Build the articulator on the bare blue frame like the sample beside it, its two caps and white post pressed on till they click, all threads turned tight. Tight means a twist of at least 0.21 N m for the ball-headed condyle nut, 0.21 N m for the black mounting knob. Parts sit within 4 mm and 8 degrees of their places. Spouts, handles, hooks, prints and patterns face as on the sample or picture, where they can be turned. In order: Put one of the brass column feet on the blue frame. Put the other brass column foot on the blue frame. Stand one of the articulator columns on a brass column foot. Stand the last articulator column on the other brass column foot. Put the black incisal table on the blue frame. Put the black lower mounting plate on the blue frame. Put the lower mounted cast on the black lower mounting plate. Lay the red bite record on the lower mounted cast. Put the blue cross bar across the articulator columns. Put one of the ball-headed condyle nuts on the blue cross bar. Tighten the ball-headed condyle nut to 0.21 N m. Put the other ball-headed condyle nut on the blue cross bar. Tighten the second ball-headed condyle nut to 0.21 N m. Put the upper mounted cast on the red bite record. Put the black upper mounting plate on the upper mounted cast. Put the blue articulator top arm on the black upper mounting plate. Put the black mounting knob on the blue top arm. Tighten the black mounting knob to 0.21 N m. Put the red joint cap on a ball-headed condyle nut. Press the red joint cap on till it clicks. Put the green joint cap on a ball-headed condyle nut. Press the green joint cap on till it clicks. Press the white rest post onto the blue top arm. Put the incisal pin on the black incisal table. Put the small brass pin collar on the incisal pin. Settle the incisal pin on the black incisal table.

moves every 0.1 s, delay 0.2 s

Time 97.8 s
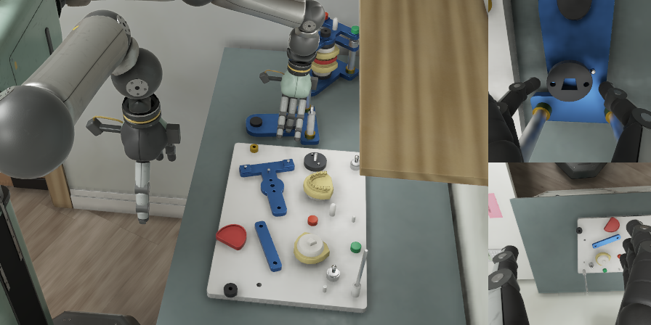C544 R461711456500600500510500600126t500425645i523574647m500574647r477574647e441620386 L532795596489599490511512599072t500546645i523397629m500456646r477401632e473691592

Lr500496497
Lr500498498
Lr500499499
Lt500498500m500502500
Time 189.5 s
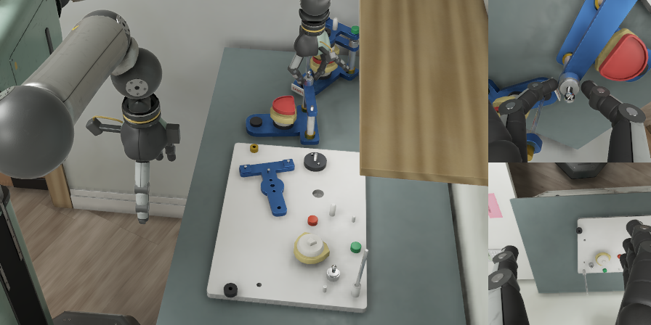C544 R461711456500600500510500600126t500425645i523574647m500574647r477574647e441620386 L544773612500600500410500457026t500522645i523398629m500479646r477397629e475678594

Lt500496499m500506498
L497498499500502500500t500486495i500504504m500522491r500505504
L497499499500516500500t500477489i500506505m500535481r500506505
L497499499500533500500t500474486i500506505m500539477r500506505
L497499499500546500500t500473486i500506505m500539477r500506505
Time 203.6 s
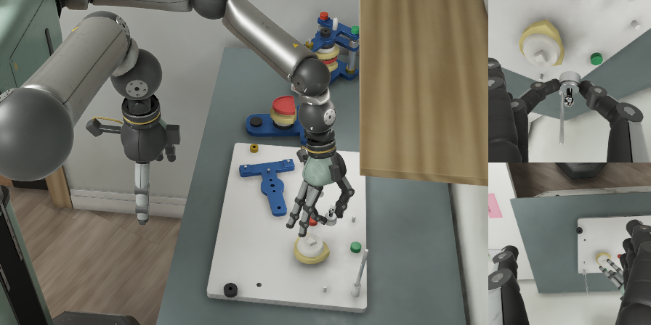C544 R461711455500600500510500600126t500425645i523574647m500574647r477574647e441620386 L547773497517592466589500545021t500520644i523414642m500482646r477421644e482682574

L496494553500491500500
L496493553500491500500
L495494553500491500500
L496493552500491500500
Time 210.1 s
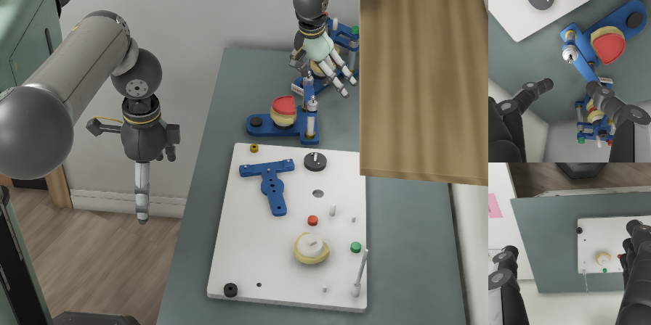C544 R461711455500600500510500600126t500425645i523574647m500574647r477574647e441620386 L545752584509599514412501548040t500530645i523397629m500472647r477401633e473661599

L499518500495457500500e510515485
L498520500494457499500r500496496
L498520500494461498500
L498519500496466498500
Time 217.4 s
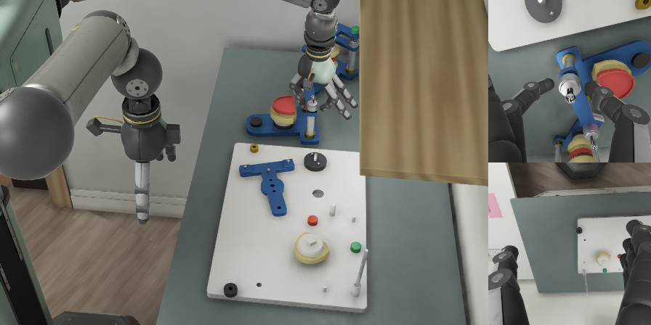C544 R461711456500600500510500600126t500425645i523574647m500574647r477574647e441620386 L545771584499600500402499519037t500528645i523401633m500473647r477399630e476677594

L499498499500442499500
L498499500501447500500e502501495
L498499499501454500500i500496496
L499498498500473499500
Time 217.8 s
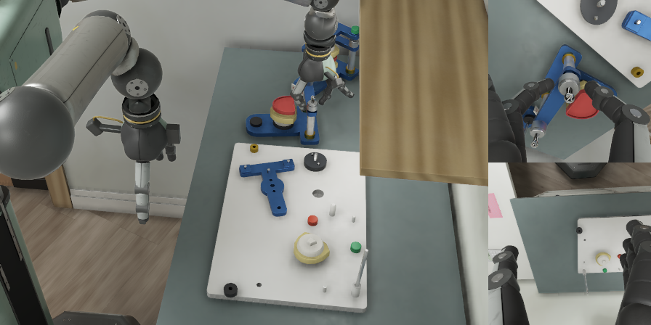C544 R461711456500600500510500600126t500425645i523574647m500574647r477574647e441620386 L545772584499600500421499439037t500528645i523402633m500473647r477399630e476678593

L498499499500490500500
hold
Li500496496
hold
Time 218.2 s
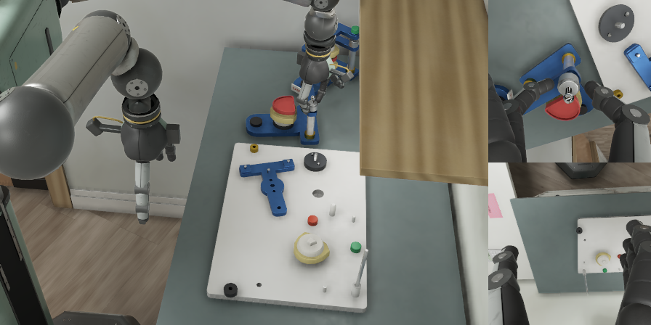C544 R461711456500600500510500600126t500425645i523574647m500574647r477574647e441620386 L545772584499600499438499421037t500528645i523402633m500473647r477399630e476679593

hold
L497498500
Li500496496
hold
hold
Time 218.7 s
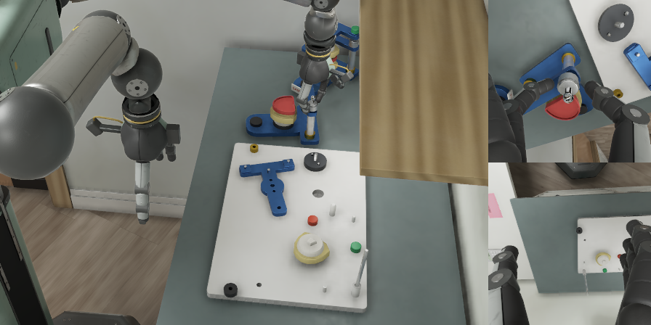C544 R461711456500600500510500600126t500425645i523574647m500574647r477574647e441620386 L545772584499600500438499422037t500528645i523402633m500473647r477399630e475678594

L499500499500499499500t500497500i500495496m500504500
L499500500t500496500m500505500
L498500500500500499500t500496500m500505500
Lt500496500m500505500
Lt500496500m500505500
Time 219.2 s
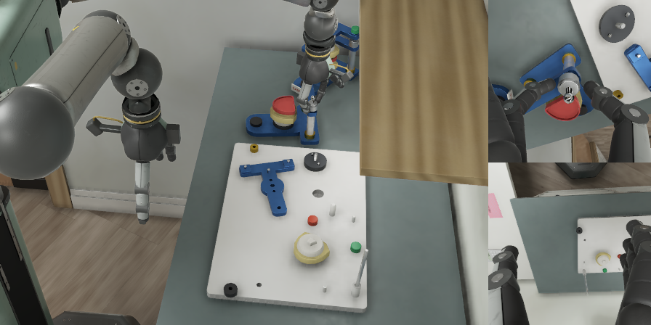C544 R461711456500600500510500600126t500425645i523574647m500574647r477574647e441620386 L545772584500600499439500421031t500525644i523400631m500477647r477399630e475679595

Lt500496501m500505500
Lt500496501m500500499
L498499499500503500500t500498499m500506498r500499499
L498499500500519500500t500492497i500502501m500515495r500501501
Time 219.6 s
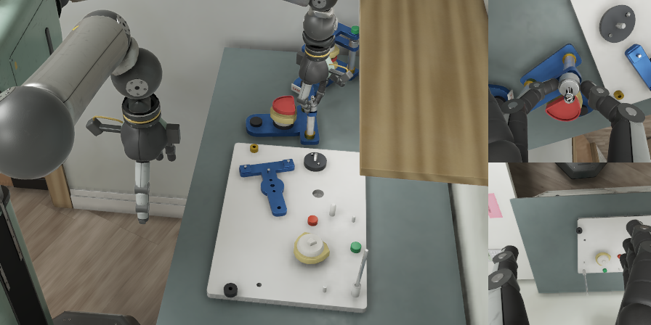C544 R461711456500600500510500600126t500425645i523574647m500574647r477574647e441620386 L545772584501600499438500421025t500522645i523398630m500480647r477399630e475679595

L499499500500538500500t500487494i500505504m500524490r500504504e504491494
L499498499500550500500t500486494i500507506m500524490r500507506
L498498498500555500500t500485494i500506504m500524490r500508506
L498498499499557500500i500504503e505490494
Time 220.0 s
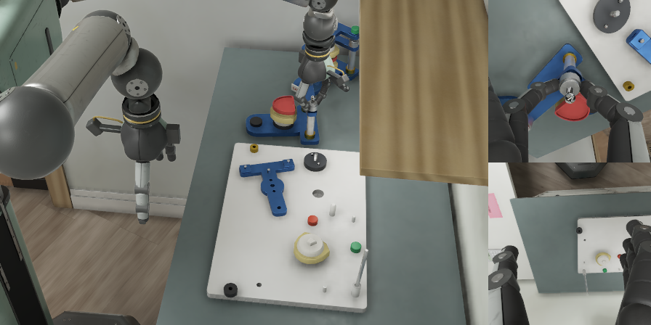C544 R461711456500600500510500600126t500425645i523574647m500574647r477574647e441620386 L545772585500600499413500450021t500520644i523404635m500482646r477401633e475676594

L498498499499557500500i500503502r500506504
L498498499500557500500i500505503r500506504
L498498499500557500500i500503502r500507504
L498498499500557500500i500503502
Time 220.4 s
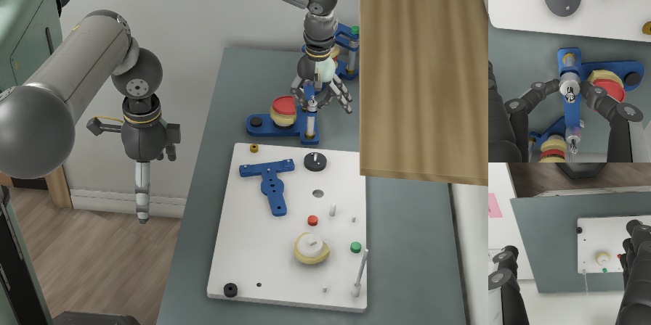C544 R461711456500600500510500600126t500425645i523574647m500574647r477574647e441620386 L545772584500600499406500533020t500520644i523409639m500482646r477409639e476671594

L498498499500558500500i500504502r500504502
L498498499500557501500i500502501r500504502
L498498499500556501500i500502501r500504502
L498498500500555500500i500503501r500504502
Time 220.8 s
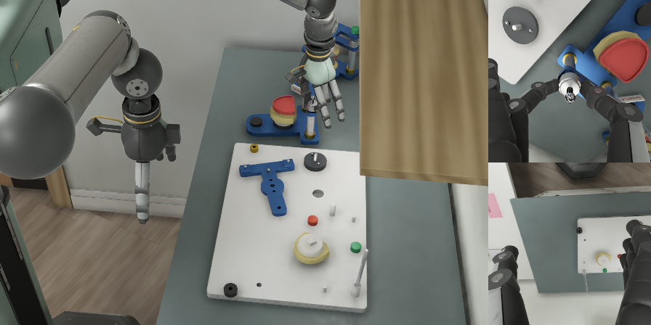C544 R461711456500600500510500600126t500425645i523574647m500574647r477574647e441620386 L545772584499600499464500593020t500520644i523415642m500482646r477416642e477668592

L498498500500556500500e502500496
L498498500500556500500e501505497
L498498500500556500500i500504502r500502501e502504498
L498498500500557500500e501501497
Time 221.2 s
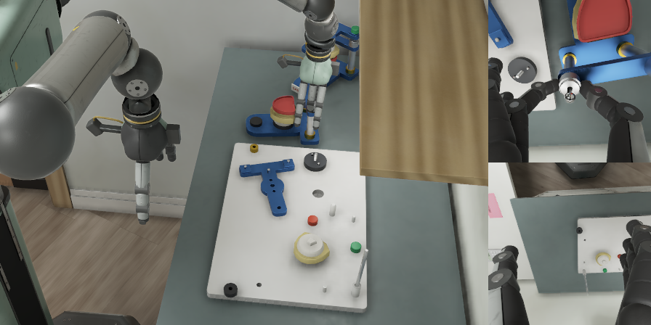C544 R461711455500600500510500600126t500425645i523574647m500574647r477574647e440620386 L545772584499600500545500589020t500520644i523418643m500482646r477420644e477666591

L498498500500556500500e501500497
L498498500500557500500e501502498
L499498500500556500500
L499498500500555500500e502502498
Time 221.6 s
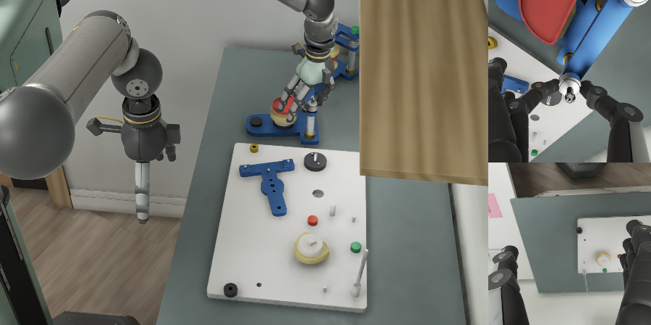C544 R461711456500600500510500600126t500425645i523574647m500574647r477574647e441620386 L545772584500600501597500525020t500520644i523421645m500482646r477421645e477666592

L499498500500555500500e502504499
L499498500499553500500e499506499
L499498500499550500500e500508500
L499498500500538500500
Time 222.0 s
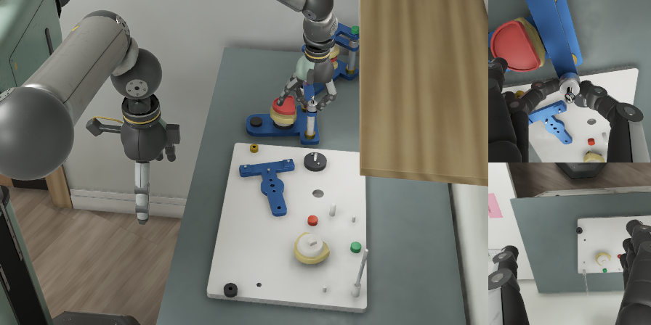C544 R461711456500600500510500600126t500425645i523574647m500574647r477574647e441620386 L544772584500600501584500445020t500520644i523421645m500482646r477421645e477667593

L499498500500519500500
hold
hold
Lt500488496i500501500m500519493
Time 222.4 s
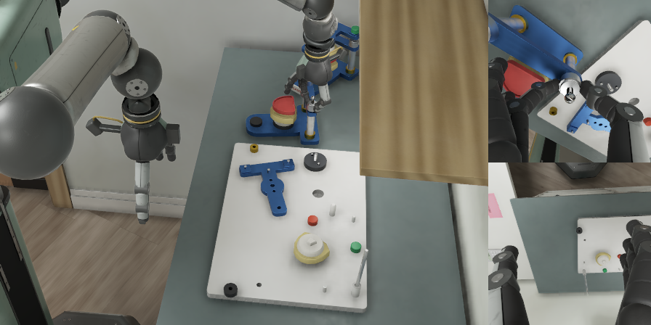C544 R461711455500600500510500600126t500425645i523574647m500574647r477574647e441620386 L544772584500600500551500414020t500520644i523421645m500482646r477421645e476667593

L499498499500497499500t500495499m500507498
L499498499500482499500t500501500i500499500m500499500
L499497499500466500500i500499500
L499498499499453500500
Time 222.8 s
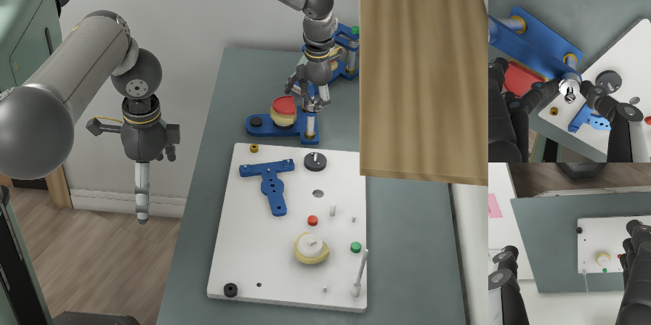C544 R461711456500600500510500600126t500425645i523574647m500574647r477574647e441620386 L545772584501600500555500416022t500521645i523422645m500481647r477421645e476668594

L498499498500446500500t500501499m500500499
L497499498500442500500t500502499m500500499
L497499498500442500500t500506500i500493496m500494499r500493496
L498499500501441500500i500487492m500493500r500486492
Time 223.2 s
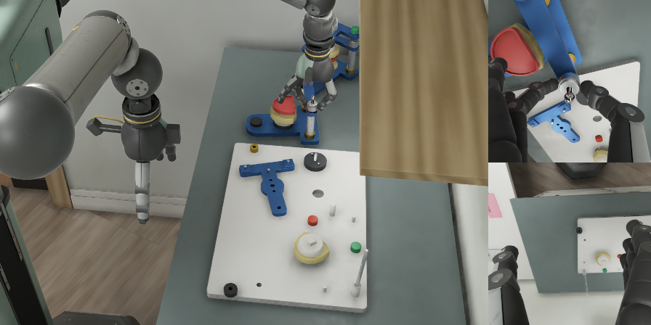C544 R461711456500600500510500600126t500425645i523574647m500574647r477574647e441620386 L545772584500600500596500474025t500522644i523421645m500479647r477421645e476672594

L498499499501442500500i500483489m500495501r500486492
L498499499501441499500i500485490r500487491
L499499499501441499500i500489492r500489491
L498499499500442500500i500493495m500501500r500491493e503504493
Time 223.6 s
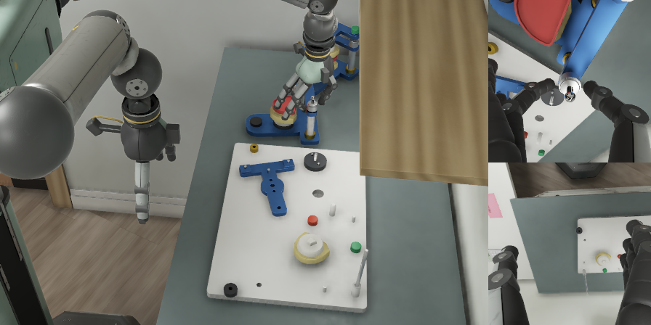C544 R461711456500600500510500600126t500425645i523574647m500574647r477574647e441620386 L545772584500600501581499559036t500527644i523407637m500473647r477408638e475677595

L498499499500441500500e504499492
L499498499500441500500i500498498e504497492
L498498499500441500500i500499499
L498498500501442500500e501501494
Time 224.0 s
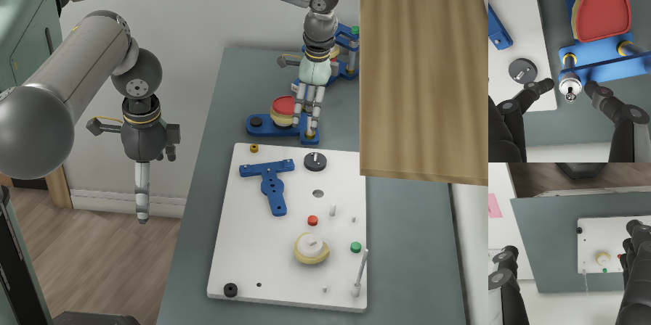C544 R461711456500600500510500600126t500425645i523574647m500574647r477574647e441620386 L545772584500600501506499600037t500528644i523398630m500473647r477398629e476677593

L498499500501441500500
L499499499501441499500e502501495
L497500499500441499500
L498498500500442499500e502501498
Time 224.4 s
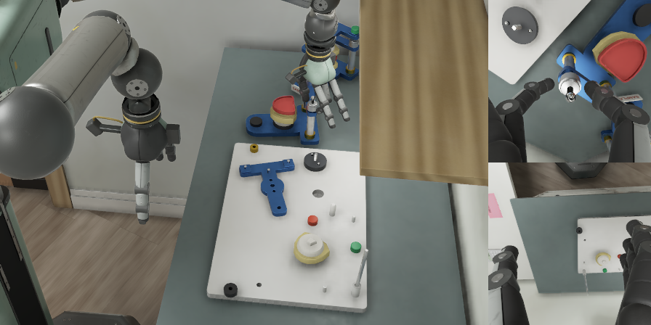C544 R461711456500600500510500600126t500425645i523574647m500574647r477574647e441620386 L545772584499600500426499568036t500528644i523398629m500473647r477398630e476678593

L498499500500441500500
L499498498500442500500e503502494
L497499499501443500500
L498498499501446500500e500500497
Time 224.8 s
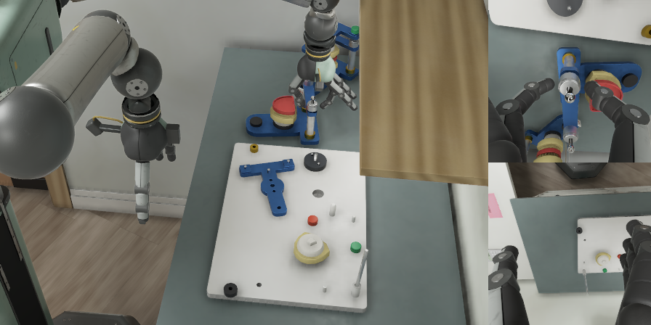C544 R461711456500600500510500600126t500425645i523574647m500574647r477574647e441620386 L545772584499600499401499486036t500528644i523398629m500474647r477398630e476678593

L498499500500454500500
L498498500500473499500
L498499499500491500500
hold
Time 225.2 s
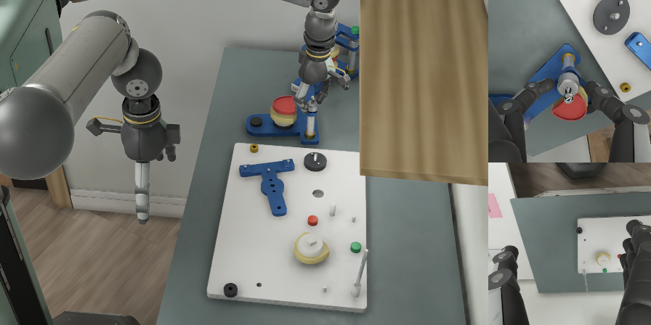C544 R461711456500600500510500600126t500425645i523574647m500574647r477574647e441620386 L545772584499600499436499423036t500528644i523398629m500474647r477398630e475679594

hold
L498499500501500499500t500499501m500503500
L498500500t500496501m500506500
L498500500500500499500
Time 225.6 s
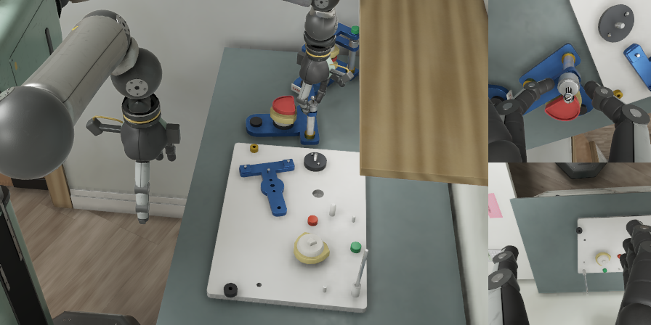C544 R461711456500600500510500600126t500425645i523574647m500574647r477574647e441620386 L545772584499600499438499421036t500528644i523398629m500474647r477398630e475679594

Lt500495500m500506500
Lt500494500m500506500
Lt500494500m500501500
Lt500497499m500505498
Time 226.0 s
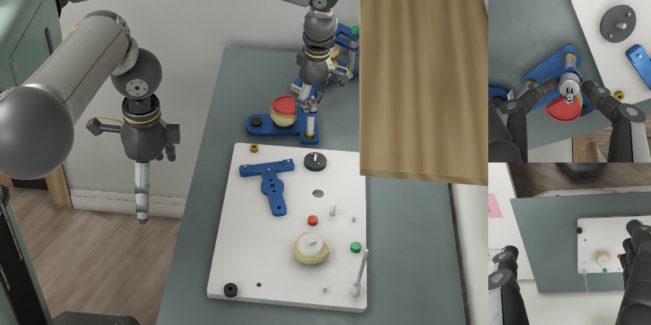C544 R461711456500600500510500600126t500425645i523574647m500574647r477574647e441620386 L545772584500600500438500421027t500523645i523398629m500479647r477398630e475679595

L498498499500503500500t500492497i500504503m500515494r500502502
L498499499500519500500t500487495i500506505m500524490r500505504
L499499499500537500500t500485494i500506505m500526489r500508506e503490495
L498498500500549500500t500484494i500506505m500525489r500507505
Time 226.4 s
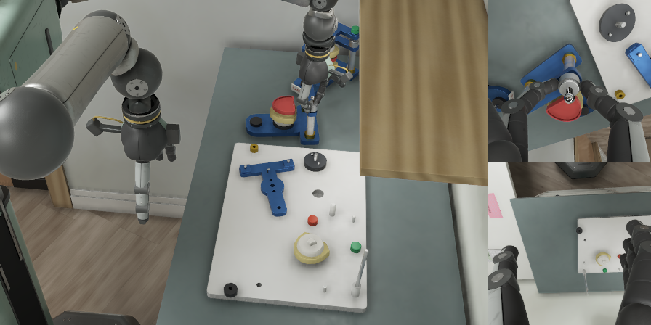C544 R461711456500600500510500600126t500425645i523574647m500574647r477574647e441620386 L545772584500600499429500429022t500521645i523401632m500481646r477400631e475679594

L498498499499556500500i500506505m500524490r500506505e505489493
L498498500499558500500i500507505r500507504
L498498500500557500500i500507504r500507504
L498498500500558500500i500506504r500506504
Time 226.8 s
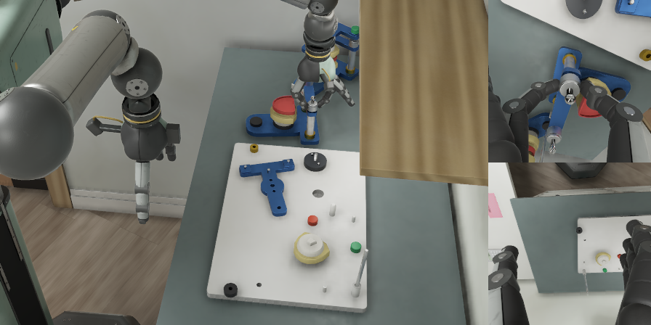C544 R461711456500600500510500600126t500425645i523574647m500574647r477574647e441620386 L545773584500600499400500501021t500521645i523408638m500482646r477408638e476674594

L499498500500556500500i500506504r500507504
L499498500500556500500i500507504r500507504
L499498500500557500500i500503502r500504502
L499498500500557500500r500504502
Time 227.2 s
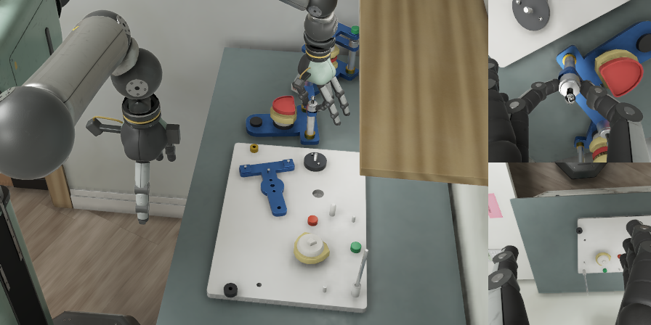C544 R461711455500600500510500600126t500425645i523574647m500574647r477574647e441620386 L545773584499600500436500577021t500520645i523416643m500482646r477417643e477670593

L499498500500557500500i500501500
L499498500500555500500i500500499
L499498500500555500500e503500496
L499498500500556500500i500503501r500501500e501504497
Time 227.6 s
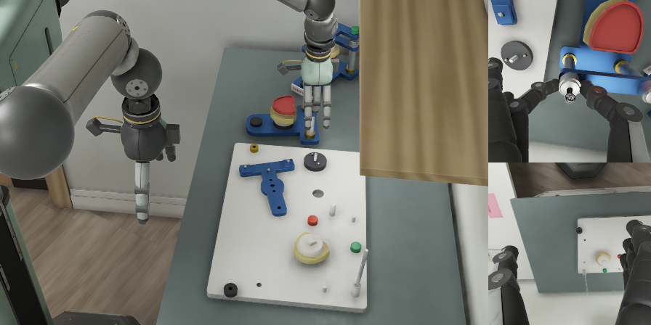C544 R461711456500600500510500600126t500425645i523574647m500574647r477574647e441620386 L545773584499600500515500599020t500520645i523418643m500482646r477420645e477666591

L499499500500555500500i500505502e501504497
L499499499500556500500e502503497
L499498499500557500500
L499498499500557500500e501500497
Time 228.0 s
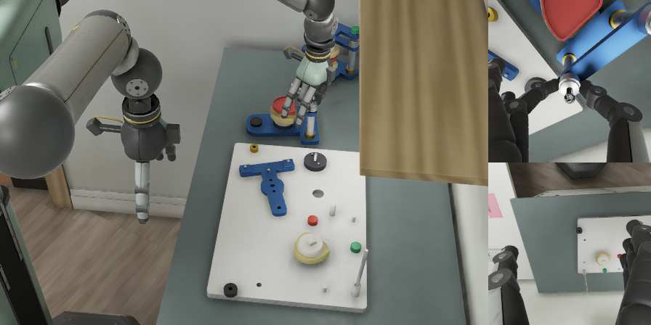C544 R461711456500600500510500600126t500425645i523574647m500574647r477574647e441620386 L545773584500600501584500555020t500520645i523421644m500482646r477422645e477667592

L499499499500556500500e501504498
L499499499500557500500e501503498
L499498499500557500500
L499498499500555501500e502503496
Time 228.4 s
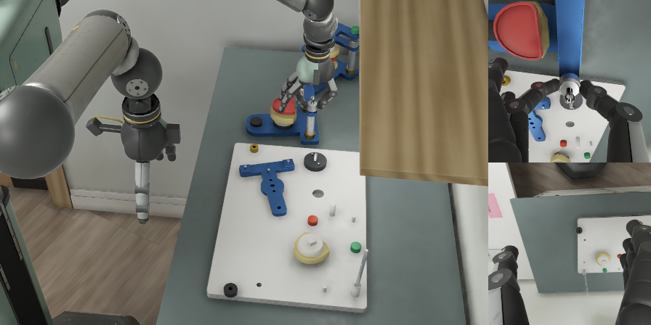C544 R461711456500600500510500600126t500425645i523574647m500574647r477574647e441620386 L545773584500600501596500473020t500520645i523422645m500482646r477421645e477666592

Re501501500 L499499499500550501500e500510499
L498498499499538500500
L498499500499518500500e502505499
hold
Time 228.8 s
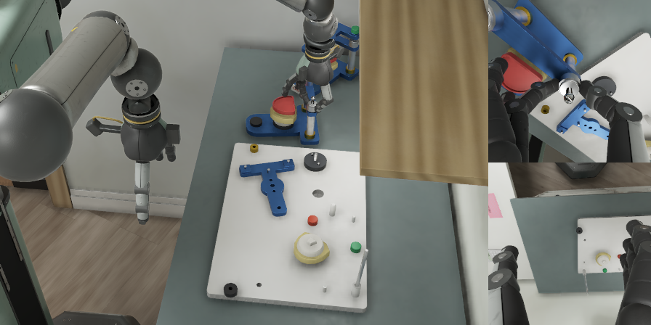C544 R461710456500600500510500600126t500425645i523574647m500574647r477574647e441620386 L545773584500600500554500416020t500520645i523422645m500482647r477421645e477667593

hold
hold
Lt500493498m500513496
L498498499500497500500t500501500m500501500
L498498499500483500500m500499500
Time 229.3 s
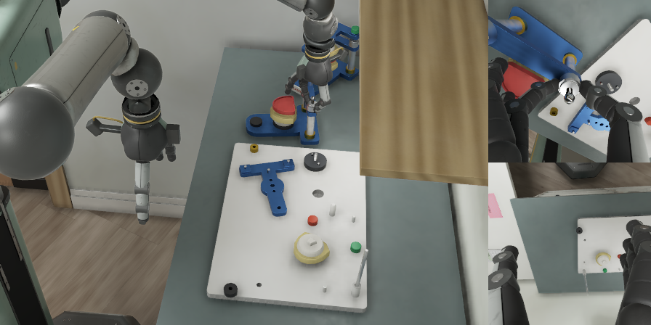C544 R461711455500600500510500600126t500425645i523574647m500574647r477574647e441620386 L545773584500600500551500414020t500520645i523422645m500482647r477421645e477668593

L498498499500467499500
L498498499500454499500t500500499m500500499
L498498499500446500500t500501499m500500499
L498499499500443500500t500505500i500498499m500496500r500498499
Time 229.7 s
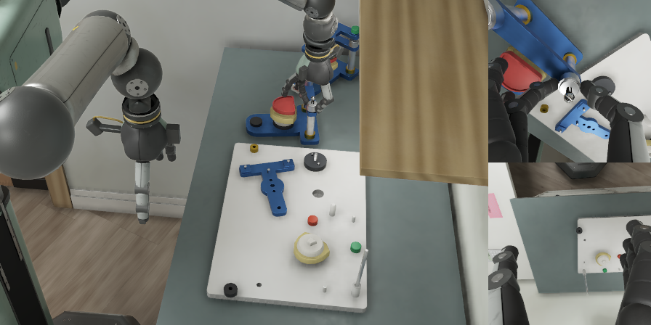C544 R461711456500600500510500600126t500425645i523574647m500574647r477574647e441620386 L545772584501600500577499437026t500522645i523422645m500479647r477421645e476670594

L498499498500442500500t500507500i500488494m500494500r500488493
L498499499500442500500t500505500i500483491r500483491
L499499499501441500500t500503500r500484490
L498499499501441500500i500488491m500499500r500487491
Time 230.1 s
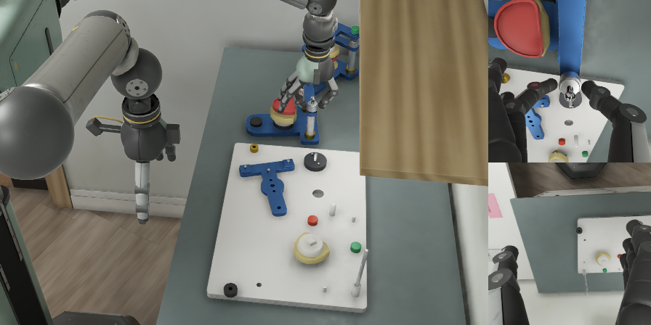C544 R461711456500600500510500600126t500425645i523574647m500574647r477574647e441620386 L545772584500600500598500518034t500526645i523415642m500475647r477415641e475675594

L498499499500441499500i500494495
L498499500500441499500r500495496e502504497
L498499500500441500500i500494494r500498498e505499493
L499498499501441500500
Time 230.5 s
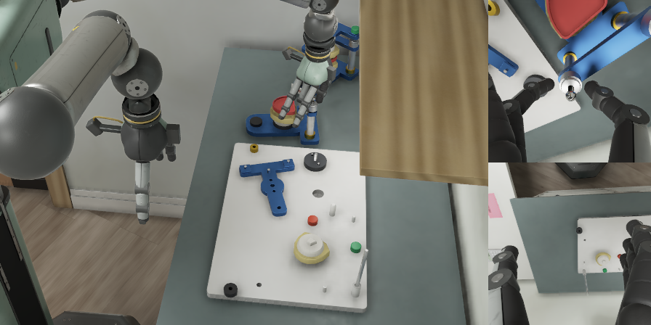C544 R461711455500600500510500600126t500425645i523574647m500574647r477574647e441620386 L545772584500600500548500587037t500528645i523403634m500474647r477399631e475678594

L498498499501442500500i500494494r500499499e503500494
L498499499500442500500i500496496r500497497e504498494
L499498499500442499500
L498499499500441499500r500497497e503503497
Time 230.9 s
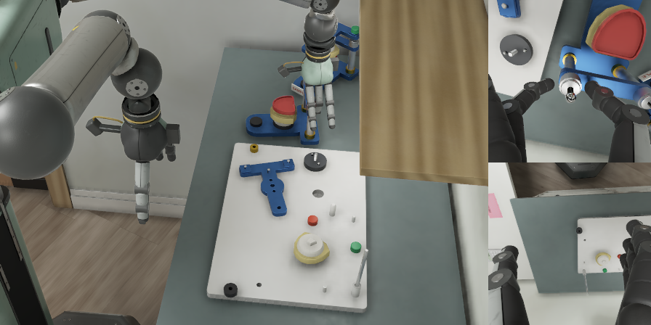C544 R461711456500600500510500600126t500425645i523574647m500574647r477574647e441620386 L545772584499600501463499593037t500528645i523401633m500474647r477400631e476678593

L497499500501441500500
L498498499500441500500r500497497e503501495
L498499499500441500500i500494494
L498498500501442500500e501499496
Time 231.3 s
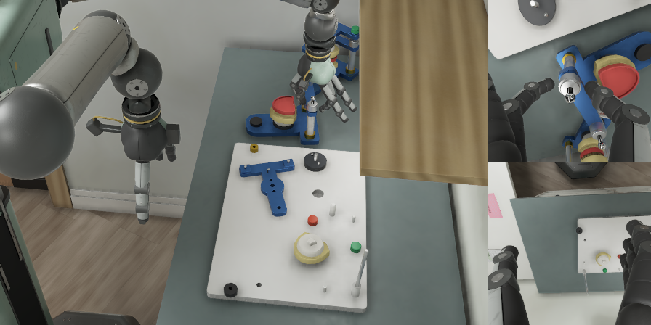C544 R461711456500600500510500600126t500425645i523574647m500574647r477574647e441620386 L545772584499600500405499530037t500528645i523402633m500474647r477400631e476679593

L498499499501442500500i500496496
L498499499500447499500i500496496e502500499
L498499499500454499500
L498498500500472500500i500496496
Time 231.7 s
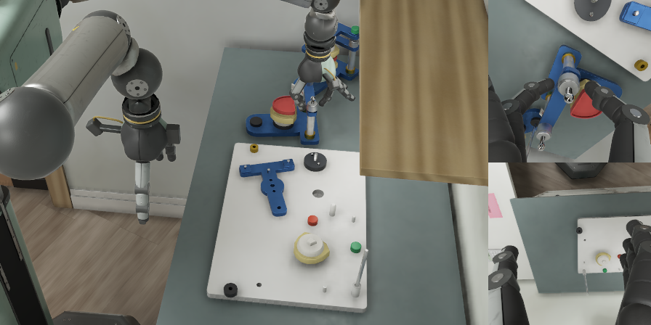C544 R461711456500600500510500600126t500425645i523574647m500574647r477574647e441620386 L545772584499600500415499447037t500528645i523401633m500474647r477400631e475679594

L498499499500490500500
hold
hold
L498499500t500499500m500502500r500498498
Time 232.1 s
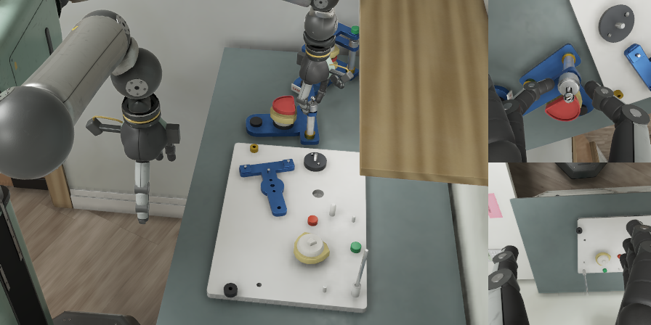C544 R461711456500600500510500600126t500425645i523574647m500574647r477574647e441620386 L545772584500600499438499421037t500528645i523402633m500474647r477400631e475679594

L498499500500500499500t500496500m500505500
L498499500m500505500
Lt500496500m500505500
Lt500496500m500505500
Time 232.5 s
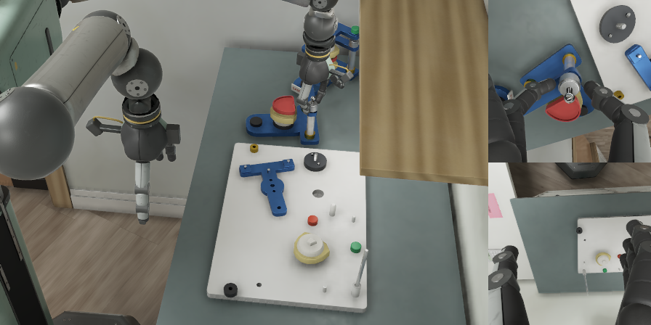C544 R461711456500600500510500600126t500425645i523574647m500574647r477574647e441620386 L545772584501600499438500421031t500525645i523402633m500477647r477400632e475679595

Lt500496500m500505500
Lt500496501m500501500
L498499499500503500500t500498499i500496496m500506498
L498499499500519500500t500492497i500498499m500515494r500500499
L498499499500538500500t500487495i500502501m500524490r500503503e504491495
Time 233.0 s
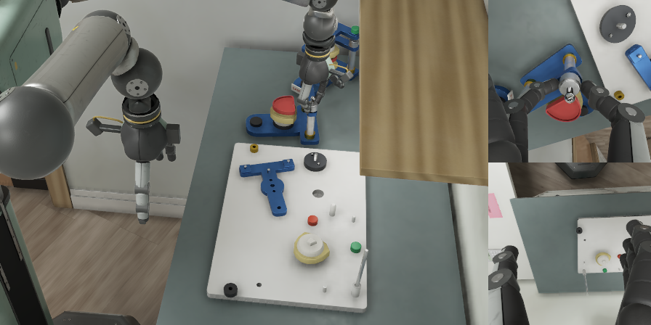C544 R461711456500600500510500600126t500425645i523574647m500574647r477574647e441620386 L545772584501600499438500422025t500522645i523402633m500479647r477400632e475679595

L498499499500550500500t500486494i500505504m500525489r500506504
L498498499500555500500t500486495i500506505r500506504e505488494
L498498499500557500500i500507505r500506504
L498498499500558500500t500486495m500523491r500507504
